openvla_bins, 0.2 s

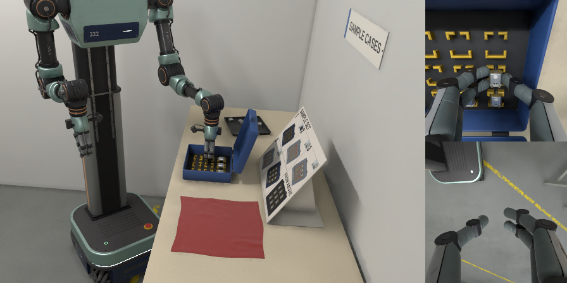R -474 33 1402, -5 88 48, 59 41 -70, 23, tips 0 -21 145, 12 20 147, -12 20 147. L -12 58 1614, -5 88 47, 11 -47 88, 17, tips 0 17 146, 12 -18 146, -12 -17 147. Base. Camera 845, 5 -88 -47

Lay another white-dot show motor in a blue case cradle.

128 128 128 128 128 128 47 128 128 128 128 128 128 128 128 128 128 128 128 128 128 128 40 128 132 129 128 124 129 128 124 129 128 128 128
